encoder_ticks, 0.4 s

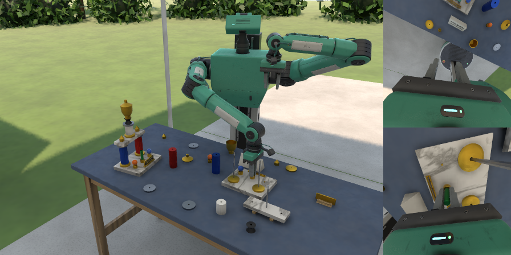R joints 93 -12 -117 63 -74 67 -1, 594 168 48, 0 0 -100, 95 -32 0, 13. L joints 131 53 -94 130 128 -96 75, 353 201 391, -1 0 -100, -6 -100 0, 44. Torso joints 541. Base. Camera 1886 343 869, -86 -31 -42, -33 95 -3
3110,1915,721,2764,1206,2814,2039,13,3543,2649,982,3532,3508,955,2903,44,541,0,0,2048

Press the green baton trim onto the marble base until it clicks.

3110,1915,722,2765,1206,2814,2040,27,3543,2649,982,3533,3507,956,2905,43,541,0,0,2048
